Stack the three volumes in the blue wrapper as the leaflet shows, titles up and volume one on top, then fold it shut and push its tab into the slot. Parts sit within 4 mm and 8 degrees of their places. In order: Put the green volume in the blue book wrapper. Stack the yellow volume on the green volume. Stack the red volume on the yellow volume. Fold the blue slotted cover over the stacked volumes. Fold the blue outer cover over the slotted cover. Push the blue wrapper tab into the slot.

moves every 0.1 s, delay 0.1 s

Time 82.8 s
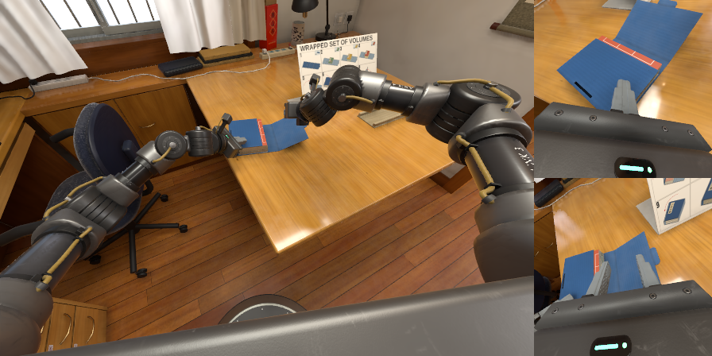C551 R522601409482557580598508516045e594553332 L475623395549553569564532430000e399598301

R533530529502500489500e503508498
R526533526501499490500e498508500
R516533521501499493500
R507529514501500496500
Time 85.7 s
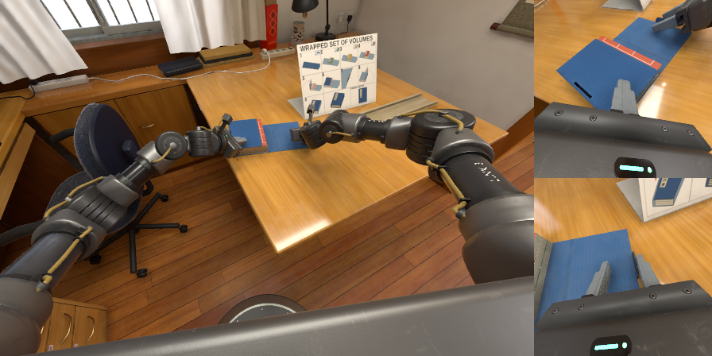C551 R531632421491557582598492516045e589568332 L475623395549553569564532430000e399598301

R496500500501500490500
R493499500501500490500
R492500500
R492502500499500504500
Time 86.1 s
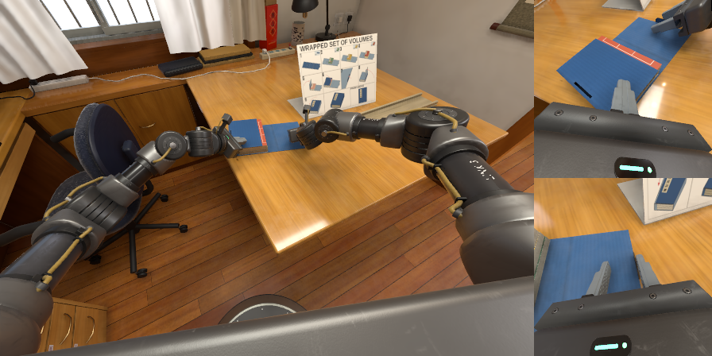C551 R530631421497556583597482516045e586567334 L475623395549553569564532430000e399598301

R493504500498500512500
R496505500497500517500
R498503500497500518500
R497496500498500512500
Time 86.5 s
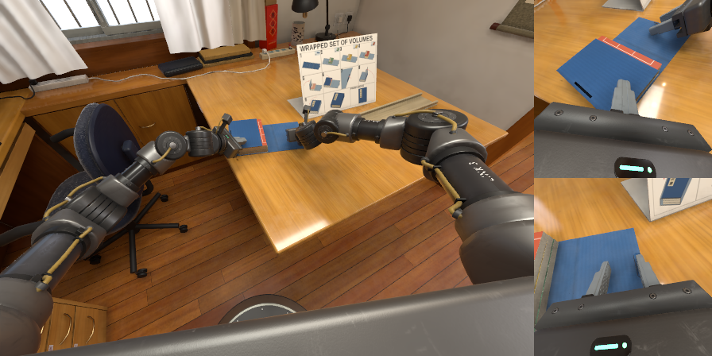C551 R527632420490557581599494516045e587568333 L475623395549553569564532430000e399598301

R493487498
R487471492500499502500
R484458484499500503500e506477502
R486456473499500504500e511476500
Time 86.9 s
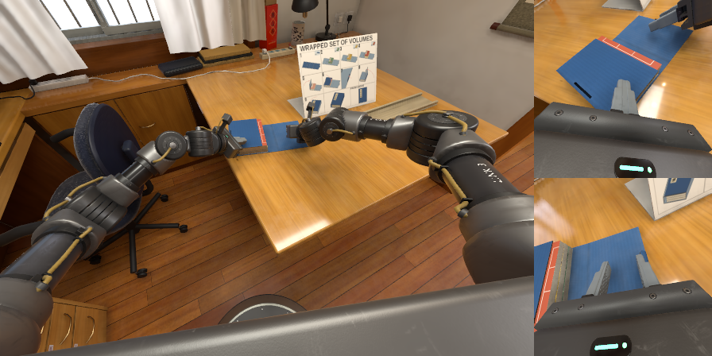C551 R525626418483557581598506517045e591567332 L476623395549553569564532430000e399598301

R489461467499500504500
R495478476
R499491491
R500500500
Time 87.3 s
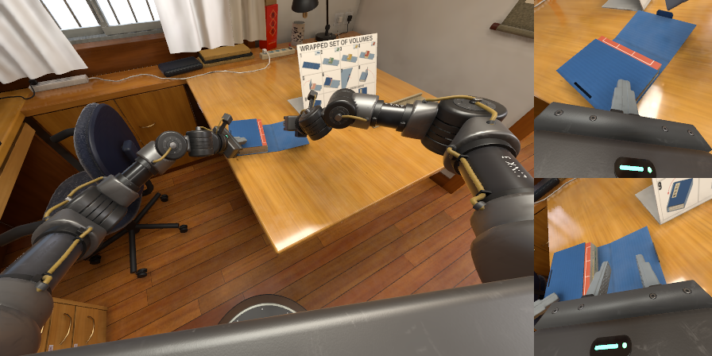C551 R521612408480557580598510517045e595560332 L476623395549553569564532430000e399598301

hold
hold
R518508504
R535517507
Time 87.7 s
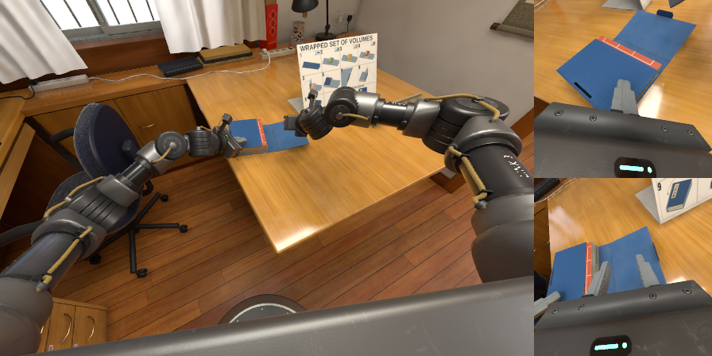C551 R520611407480557580598511517045e595559332 L475623395549553569564532430000e399598301

R540529507
R529536505
R514536503
R503530502
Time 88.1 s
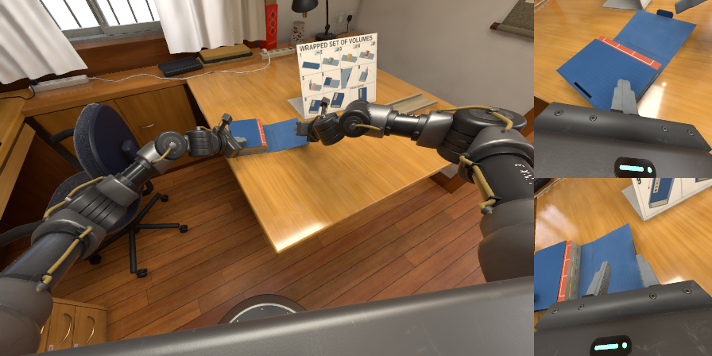C551 R533620409480557580598511517045e603564327 L475623395549553569564532430000e398598301

R495518500
R491507499
R490494499
R490486499
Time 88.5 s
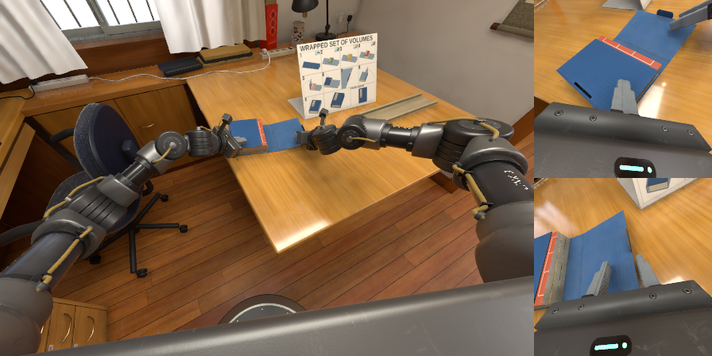C551 R533628409480557580598510517045e603569327 L475623395549553569564532430000e399598301

R488477499
R483470498e492482507
R475464497e486478510
R467463496
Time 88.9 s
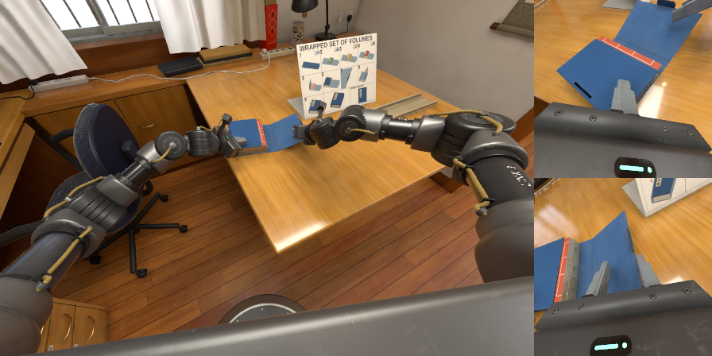C551 R529620409481557580598510516046e601564328 L475623395549553569564532430000e398598301

R461467495
R462471495
R485475499
R510478503
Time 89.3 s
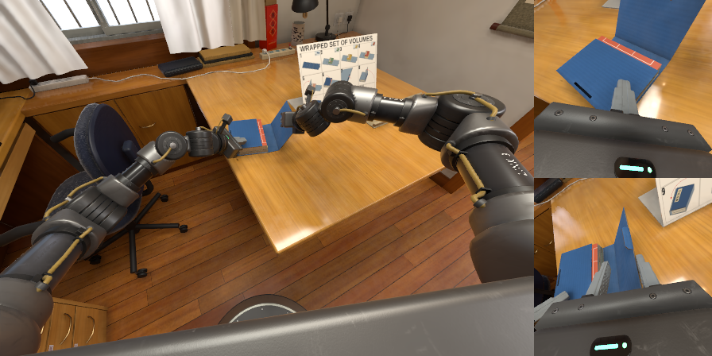C551 R516606406480557580598510517045e591557333 L475623395549553569564532430000e399598301

R518486504
R509494502
hold
hold
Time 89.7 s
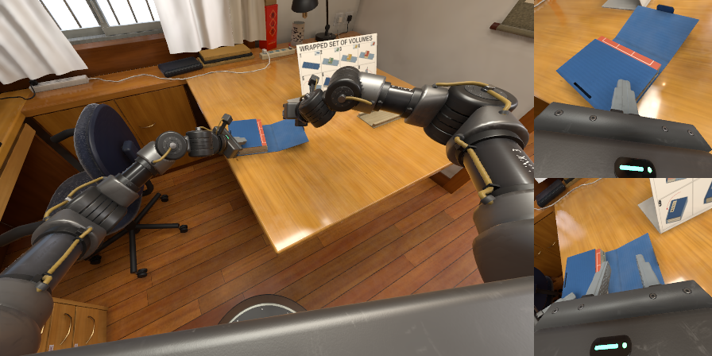C551 R519600407480557580598511517045e593554332 L475623395549553569564532430000e398598301

hold
R511506495501493500489
R521511490503486500478
R528516487504481500500
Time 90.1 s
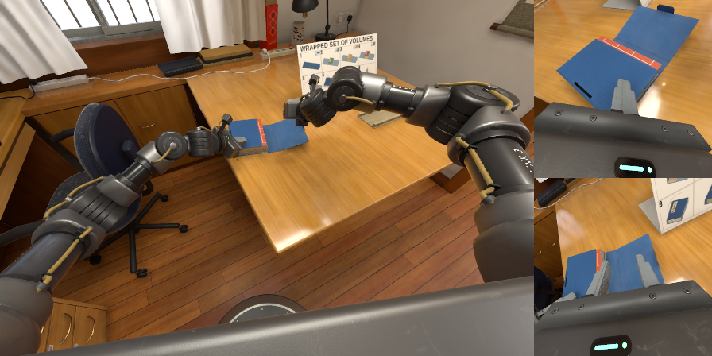C551 R520600406478557580598510519045e597554331 L476623395549553569564532430000e399598301

R527518488504480500468
R525520490504480500500
R524522491504480500485
R524524491504481500500
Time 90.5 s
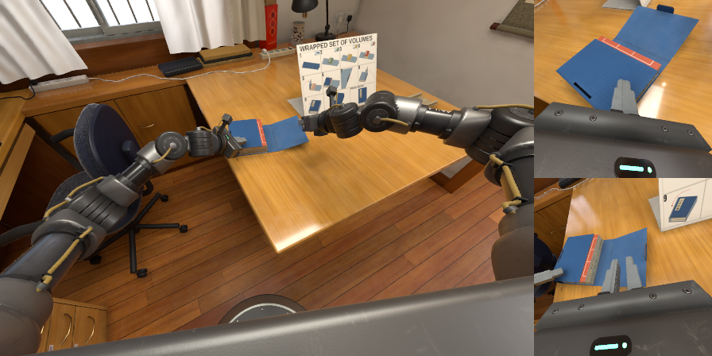C551 R529606402461553575591509541012e615560321 L475623395549553569564532430000e399598301

R524525491504481500500
R522527493504480500500
R520529494504480500500
R516530496504481501500
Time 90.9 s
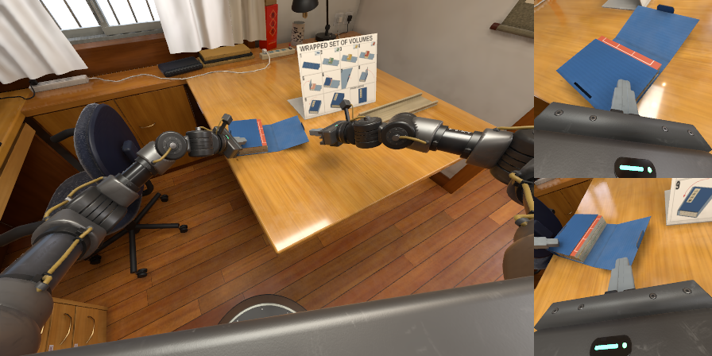C551 R540616398441549564575505566000e625565312 L475623395549553569564532430000e399598301

R512531498504482501500
R501531504503484500500
R489526510502487500500
R471516519501492500500
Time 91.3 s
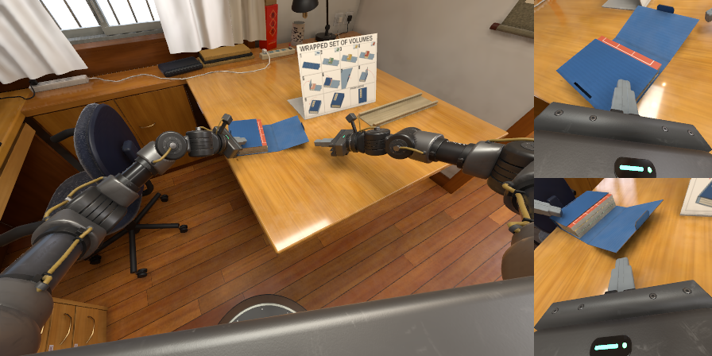C551 R545628397426546550556501583000e624571312 L475623395549553569564532430000e399598301

R460507523
R456498515e471500520
R459492503500501499500
R465483496
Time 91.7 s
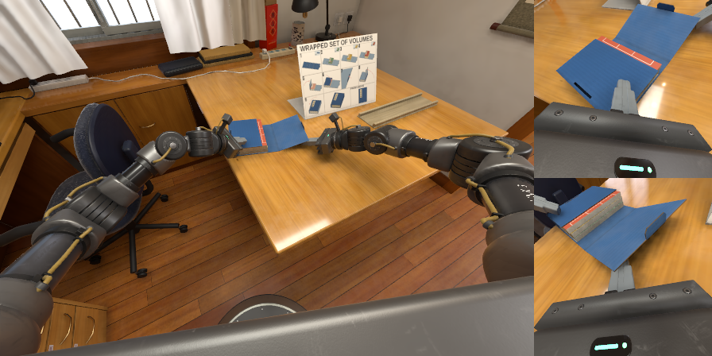C551 R533632404423545544550500587000e612574320 L475623395549553569564532430000e399598301

R470475495499502498500
R471472496
R469474496499502498500
R466480495499501497500
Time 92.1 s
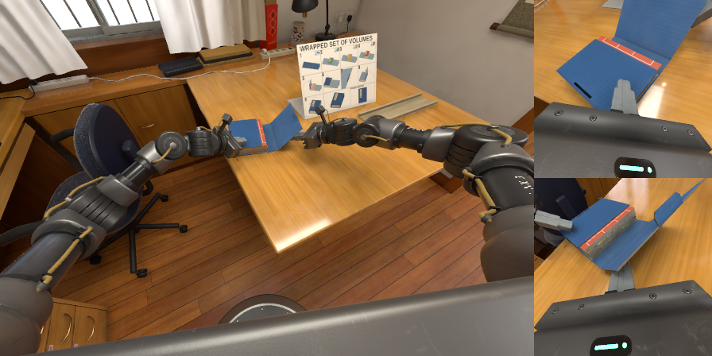C551 R520624402424547546552500586000e608569324 L475623395549553569564532430000e399598301

R463484495501500495500
R462492495505498493500
R462497495508496491500
R465502495510493489500
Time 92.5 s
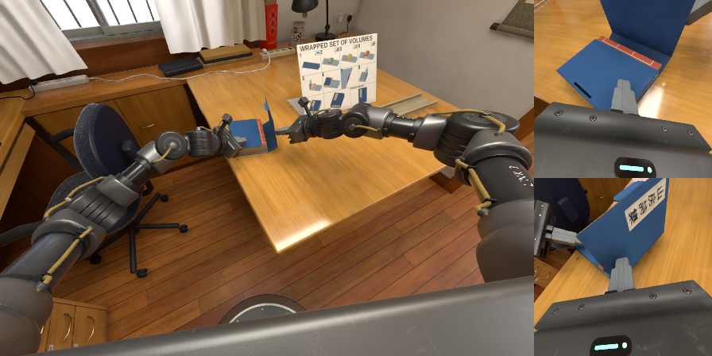C551 R504616400428550547552494585000e601565328 L475623395549553569564532430000e399598301

R471504496511492489500
R483504498507495492500
R494502500503498497500
hold
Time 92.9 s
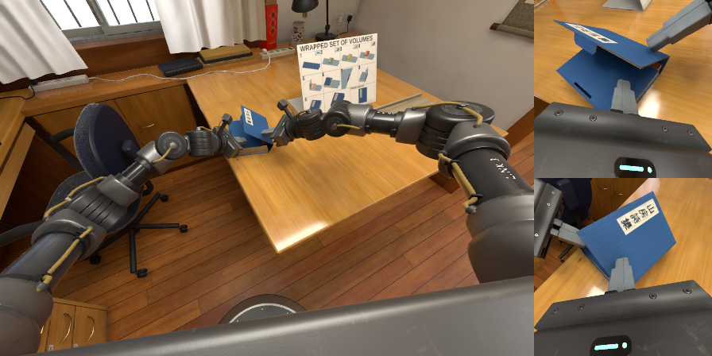C551 R493617398431554548543476587000e593563332 L476623395549553569564532430000e399598301

hold
hold
R499502500 L499506500
R498502500500500499500 L498499499
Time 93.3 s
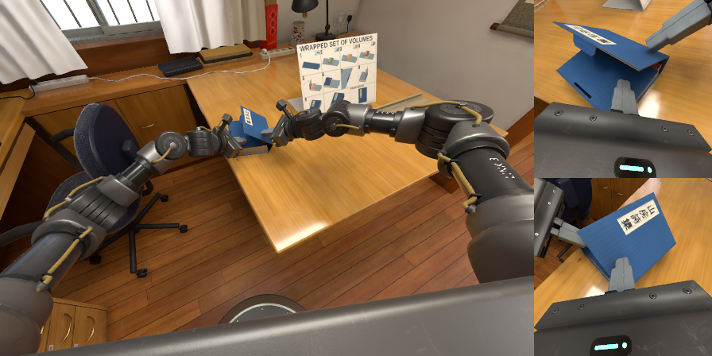C551 R493617398431553548542476587000e593563332 L475623395549553569564532430000e399598301

R497503500501499499500 L495492494
R496502500501499499500 L485490480
R496501500501499498500 L473493465500500499500
R495502499502499498500 L463499459499500496500
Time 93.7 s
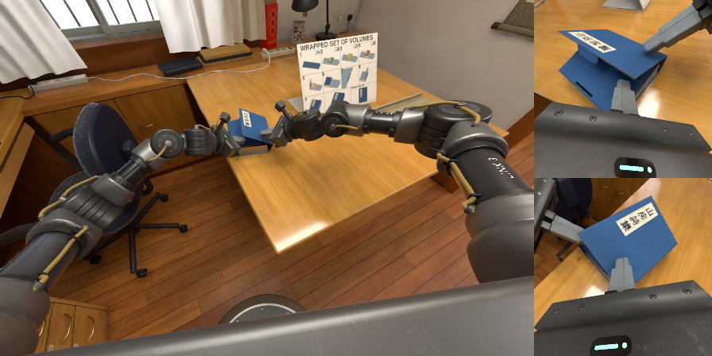C551 R492617397431554548541475587000e592563332 L473621391548554568564531430000e395597300

R493503499503498498500 L458504464497500492500
R493506499503498498500 L455511480496500489500
R495505499503498497500 L454516497497500488500
R496504500e495496502 L461519518497500488500
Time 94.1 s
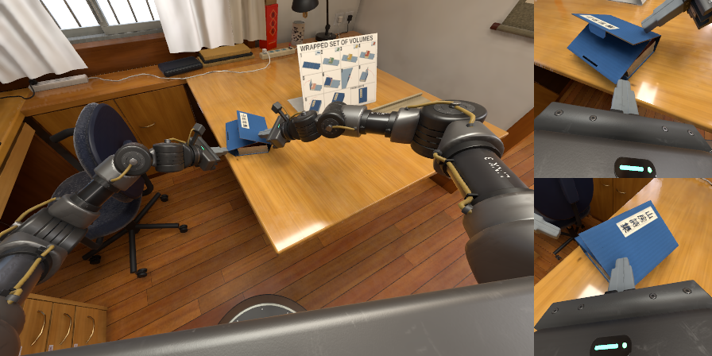C551 R490618397431554549539471587000e590563333 L460622378552552567566525429000e379600286

R496503500 L472520534497500489500
R495503500 L490517545497500489500
R495504500 L506513548497499489500
R495504499 L519507542497499490500
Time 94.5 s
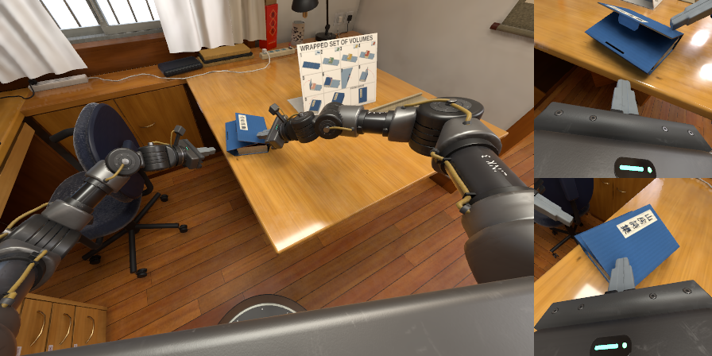C551 R489619397432554549538468587000e589562333 L446629389561545565569510428000e380601286

R495504499 L523503533498499493500
L522499520499499496500
L519497510
L516496504
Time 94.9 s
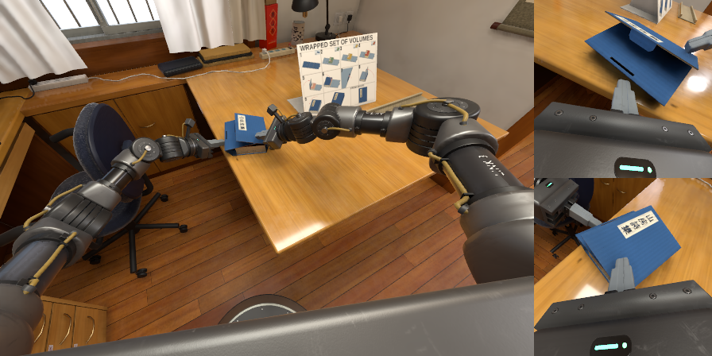C551 R487619397432554549538468587000e587562333 L454631402565541564570500429000e392598297

R499501500500499500500 L514496502
L510497501
hold
hold
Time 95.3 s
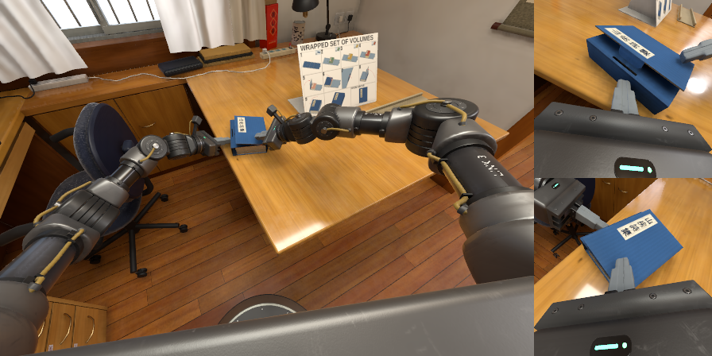C551 R487620397432554549537468587000e587562333 L459630403565541565571500429000e395598299

hold
hold
hold
R501500499
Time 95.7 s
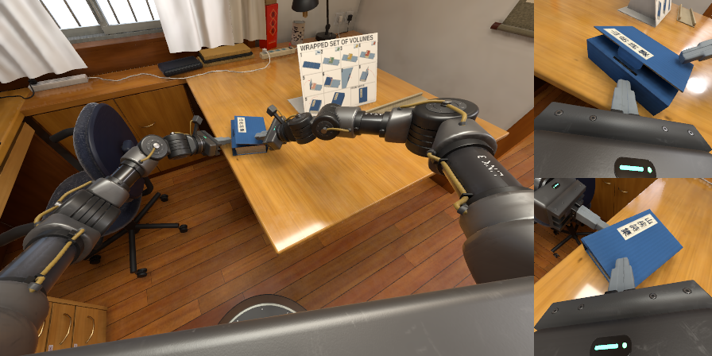C551 R487620397432554549537468587000e587562333 L459630403565541565571500429000e396598299

R501499499
hold
hold
hold
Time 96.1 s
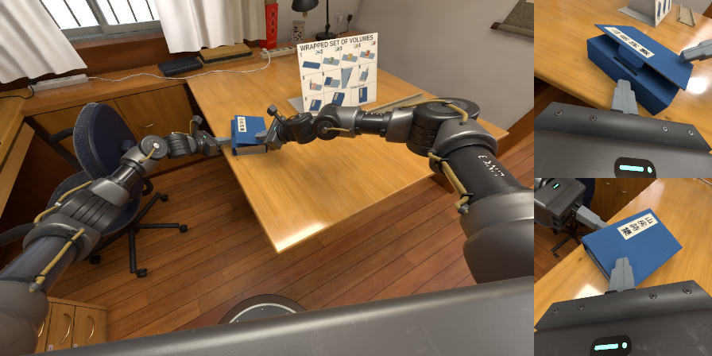C551 R487620396432554549537468587000e588562333 L459630403565541565571500429000e396598299

R497500499
R494500499
hold
R497500499
L500500500
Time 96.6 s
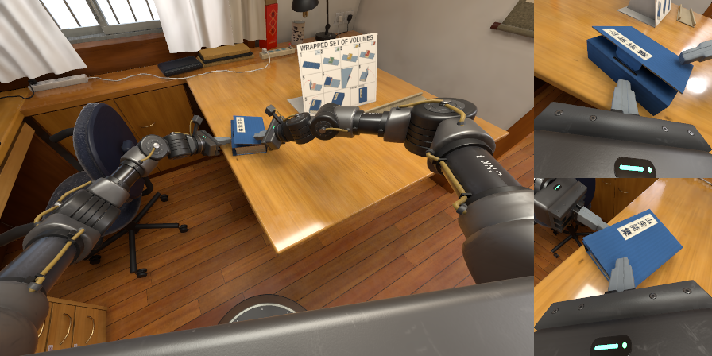C551 R486620396432554549537468587000e586562334 L459630403565541565571500429000e396598299

hold
hold
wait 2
L501499499
hold
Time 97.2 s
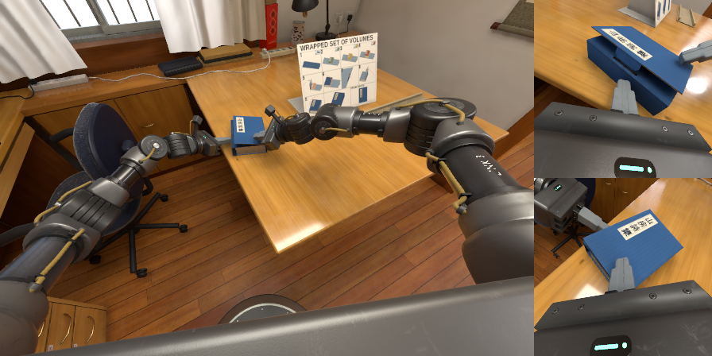C551 R486620396432554549537468587000e586562334 L459630403565541565571500429000e395598299

hold
R500500499
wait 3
L500500499
R499501500
R499502500
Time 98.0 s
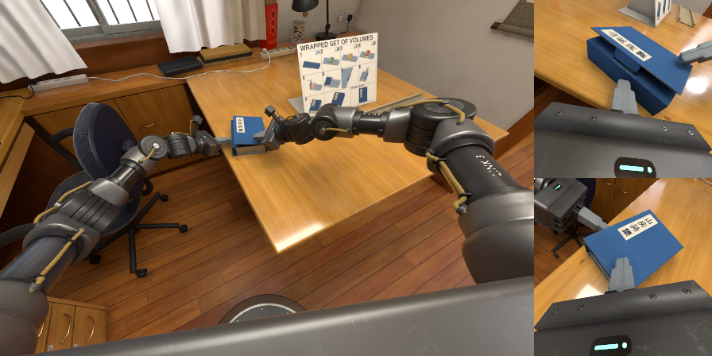C551 R486620396432554549537468587000e586563334 L459629403565541565571500429000e395598299

R500503500
R500503500 L501500500
R500504500
R500505500
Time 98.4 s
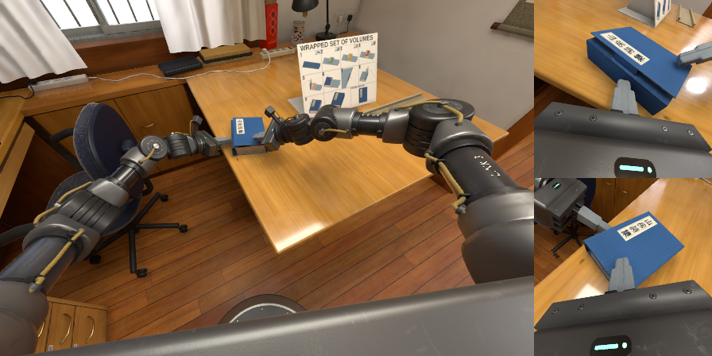C551 R486621396432554549537468587000e586563334 L459629403565541565571500429000e395599299

R501507500 L501500500
R501509500
hold
hold
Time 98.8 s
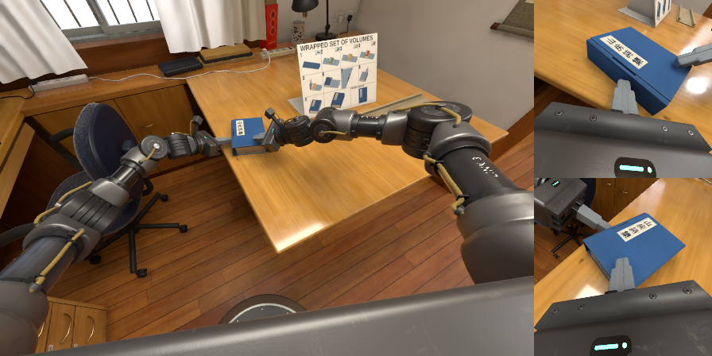C551 R485622396431553549537468587000e586564334 L459629403565541565571500429000e395599299

hold
R506494497499500499510 L488495495500501500510
R511480493499500499527 L476488489500501500527
R515471491 L472482485e474499485
